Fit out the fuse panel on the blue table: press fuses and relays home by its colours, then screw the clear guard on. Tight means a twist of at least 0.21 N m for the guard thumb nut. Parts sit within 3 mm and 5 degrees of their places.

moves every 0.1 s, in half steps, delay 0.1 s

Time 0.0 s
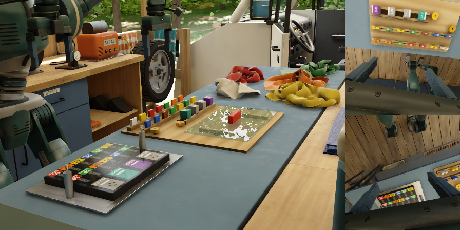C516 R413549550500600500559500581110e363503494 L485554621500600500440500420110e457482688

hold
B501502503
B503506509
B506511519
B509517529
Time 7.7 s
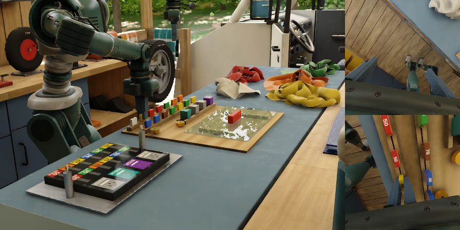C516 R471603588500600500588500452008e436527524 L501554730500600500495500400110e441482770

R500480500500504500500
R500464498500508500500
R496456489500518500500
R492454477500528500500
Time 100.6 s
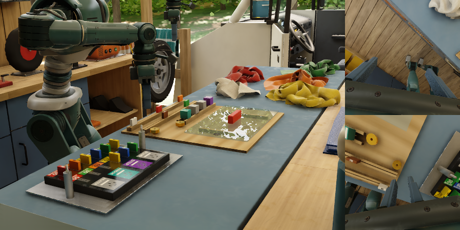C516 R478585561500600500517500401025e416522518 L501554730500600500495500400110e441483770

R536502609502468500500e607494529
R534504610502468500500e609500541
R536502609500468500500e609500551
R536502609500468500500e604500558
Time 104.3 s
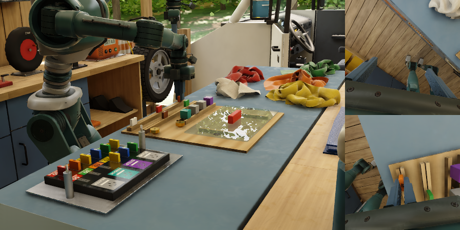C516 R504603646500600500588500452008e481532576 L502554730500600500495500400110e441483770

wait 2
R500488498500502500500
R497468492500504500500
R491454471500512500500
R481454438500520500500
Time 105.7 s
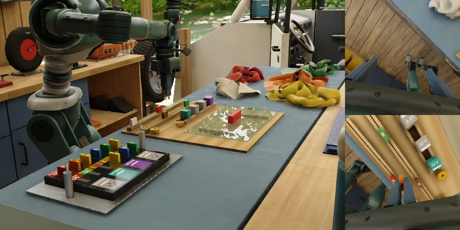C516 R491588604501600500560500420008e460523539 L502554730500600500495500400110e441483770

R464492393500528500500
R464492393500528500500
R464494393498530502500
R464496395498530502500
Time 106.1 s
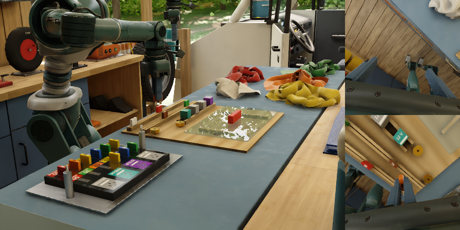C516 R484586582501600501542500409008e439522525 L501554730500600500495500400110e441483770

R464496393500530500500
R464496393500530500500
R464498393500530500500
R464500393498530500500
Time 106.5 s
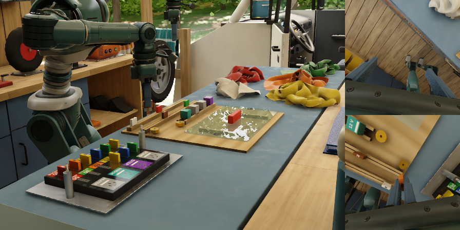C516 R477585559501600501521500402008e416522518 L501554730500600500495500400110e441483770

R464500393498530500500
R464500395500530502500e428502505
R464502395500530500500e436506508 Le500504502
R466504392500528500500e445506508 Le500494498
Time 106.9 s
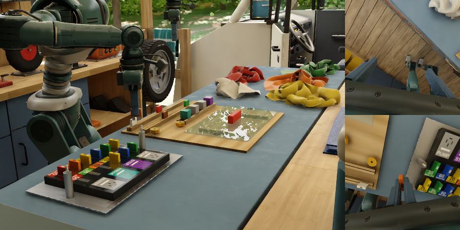C516 R470585537500600501499501400008e399522518 L501554730500600500495500400110e440483770

R466506394500528500500e457506510
R464510395500530500500e465500506
R464512395498530500500e473498507
R464516395498530500500e485500505
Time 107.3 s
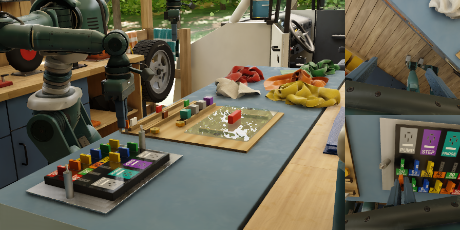C516 R463587514500600501477501403008e389523520 L501554730500600500495500400110e441483770

R467522398498530500500e494500501
R468530404500528500500e504500499
R476536423500524500500e508502499
R485538450498518500500
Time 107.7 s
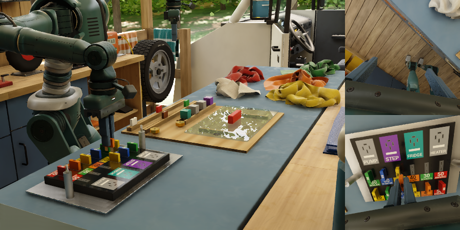C516 R456592493500600500458500409008e387523520 L501554730500600500495500400110e440483770

R493530475498512500500
R498514490
hold
hold
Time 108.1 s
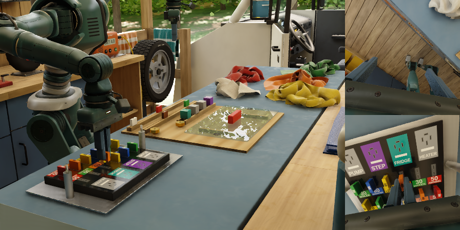C516 R455597488500600500451500413008e389523520 L501554730500600500495500400110e440483770

hold
hold
R500500502
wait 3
R498504500
R498510500
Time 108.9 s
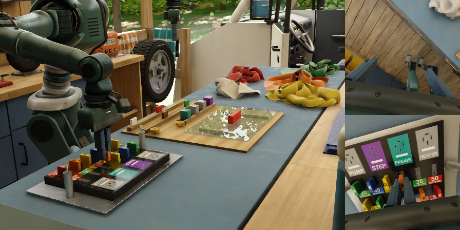C516 R455597488500600500451500413008e389523520 L501554730500600500495500400110e440483770

R498514500
R500516500
R502522500
R500530500
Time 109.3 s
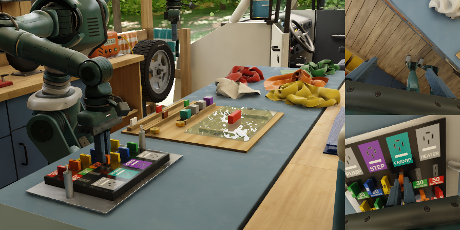C516 R455599488500600500451500413008e389523519 L501554730500600500495500400110e440483770

R500534500
R500538500
R500532500
hold
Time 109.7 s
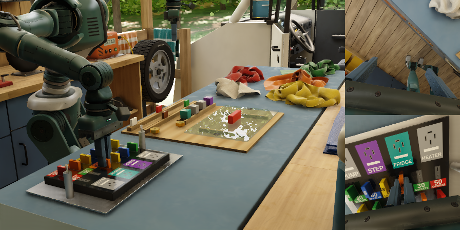C516 R455602488500600499451499413008e391523519 L501554731500600500495500400110e441483770

hold
R500516500500498500500
R498500500
R500498500
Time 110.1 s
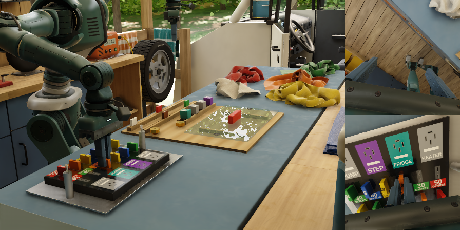C516 R455602488500600499452499412008e391523519 L501555730500600500495500400110e441483770

hold
R500496500
hold
R500496500500500500517
hold
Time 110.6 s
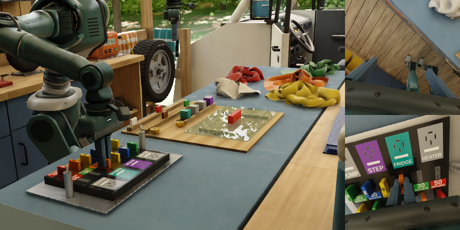C516 R455602488500600499452499412008e390523519 L502554730500600500495500400110e440483770

hold
hold
R500498500
R498482500
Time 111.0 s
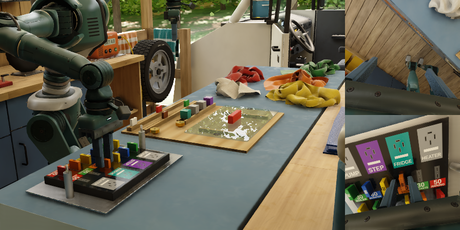C516 R455601488500600499452499412025e390523519 L502554730500600500495500400110e440483770

R501462506500498500500
R512452530500488500500
R525454558500478500500e489504504
R533464581500472500500e498504500
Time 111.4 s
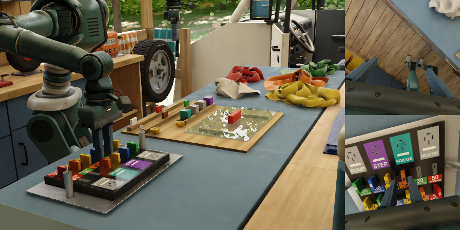C516 R455595491500600499455499411025e388522520 L501554730500600500495500400110e440483770

R540472594500468500500e506502499
R543480600500466500500e517498495
R543486602502468500500e528502495
R541490602502468502500
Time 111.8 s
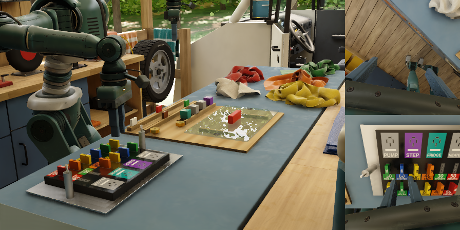C516 R463588510500600499476499403025e389523520 L501554730500600500495500400110e441483770

R543492602500468500500
R543494604500468500500
R543494604502468500500
R543496602502466500500
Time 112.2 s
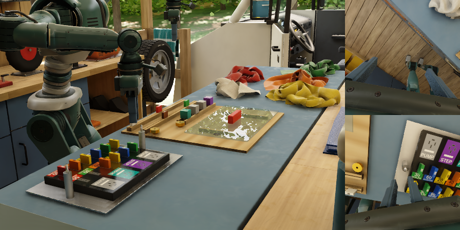C516 R471587531500600499499499400025e398522518 L501554730500600500495500400110e441483770

R543498602500468500500
R543498604500468500500
R543500604500468500500
R543502604502468500500e598494515
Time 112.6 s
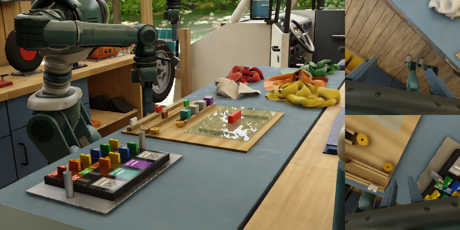C516 R480586553500600499522499403025e414522518 L501554730500600500495500400110e441483770

R543502602502468500500e599492520
R543502602500468500500e601494530
R541504604500468500500e601500540
R543504604502468500500e598498549
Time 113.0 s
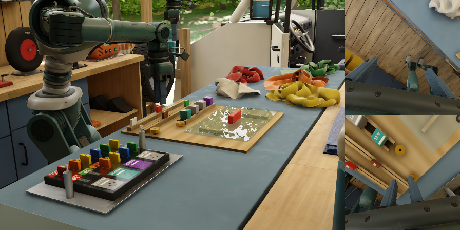C516 R488586575500600500545500410025e435521523 L501554730500600500495500400110e441482770

R543506604502466500500
R543510602500466500500
R541512602500468500500
R541514602502468498500
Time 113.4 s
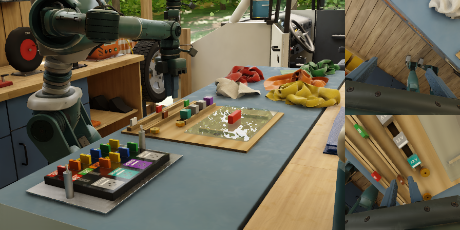C516 R497588597500600500565500424025e455522535 L501554730500600500495500400110e441483770

R541516602502468498500
R540522598500468500500
R537528589500470500500e556510581
R526534564502476500500
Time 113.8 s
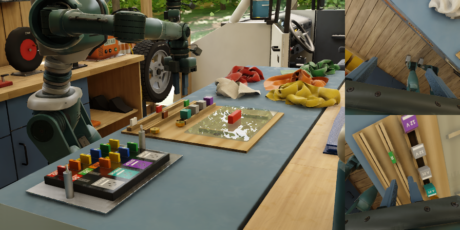C516 R505591618500600500581500441025e471524552 L501554730500600500495500400110e441483770

R517532540502484498500
R507520517
R503508504500498500500
hold
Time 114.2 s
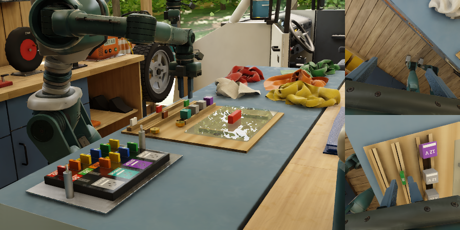C516 R509597628500600500588500452025e476527561 L502554730500600500495500400110e441483770

hold
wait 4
R500498498
hold
hold
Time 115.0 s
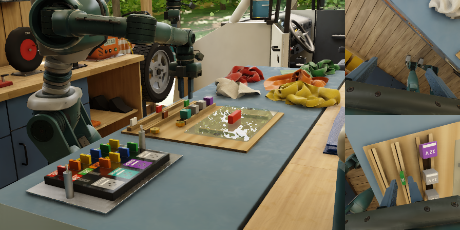C516 R509597628500600500588500452025e476527561 L501554730500600500495500400110e440483770

hold
R500510500
R502520500
R502528500
R502528502
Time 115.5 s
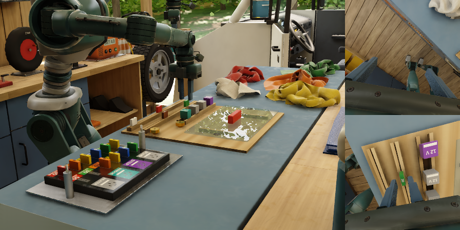C516 R509599627500600500588500452025e476528561 L501554730500600500495500400110e440483770

R500520502
hold
R500500500502500498500
R500500498502500498475
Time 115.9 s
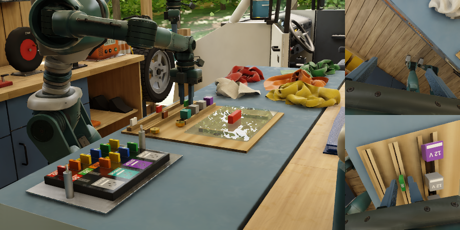C516 R509603628500600500588500452025e476530562 L502554730500600500495500400110e440483770

R500500498500500500500
hold
R500500502
hold
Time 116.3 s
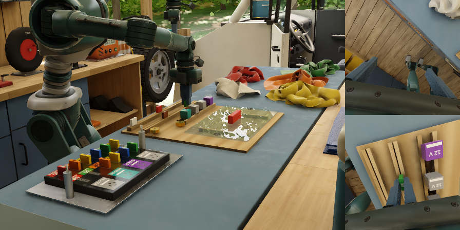C516 R509603627500600501588500452008e476530562 L501554730500600500495500400110e440483770

hold
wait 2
R500496498
R497476494500502500500
R493458485500508500500
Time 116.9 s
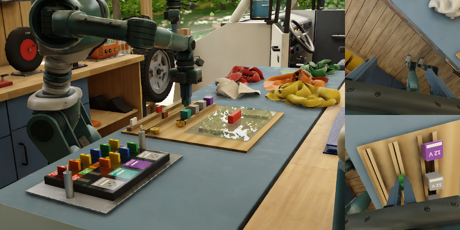C516 R509603627500600501588500452008e476530562 L502554730500600500495500400110e440483770

R482452455500518500500
R468458423500526500500
R460466402500530500500
R457472396500530502500
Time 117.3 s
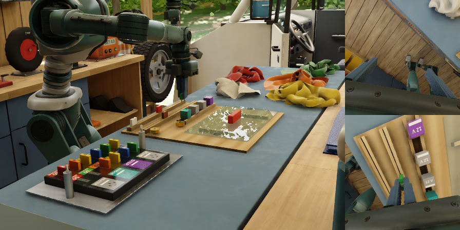C516 R505593616501600501580500440008e471525552 L502554730500600500495500400110e441483770

R456478394500532502500
R454482395498532502500
R454486393498532500500e408486429
R456486392500532500500
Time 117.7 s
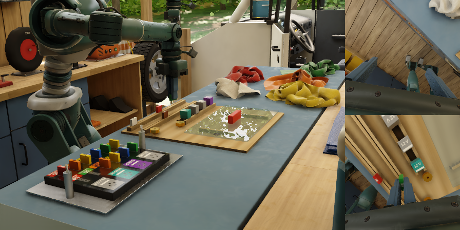C516 R496589594500600501564500423008e455523534 L502554730500600500495500400110e440483770

R456488392500530500500
R454492393498530502500
R454492395498532502500
R454492395500532500500
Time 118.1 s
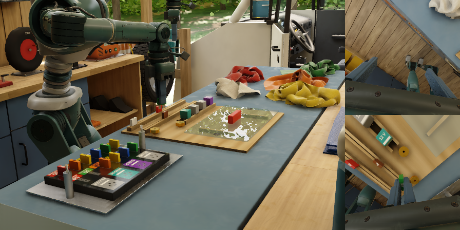C516 R487586571500600500545500411008e433521522 L501554730500600500495500400110e441482770

R454494393500532500500
R454496393500532500500
R456498392500532502500
R456500392498532502500
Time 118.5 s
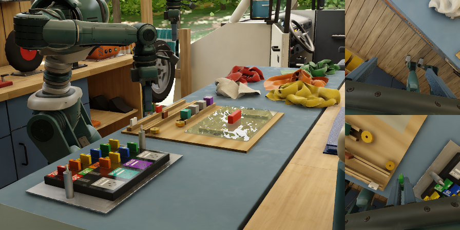C516 R478585549501600501523501403008e411522518 L501554730500600500495500400110e441482770

R454500393498530500500e428506507
R454500395498530500500e433508510
R454502395500532500500e443506510
R456504394500532500500e455502510
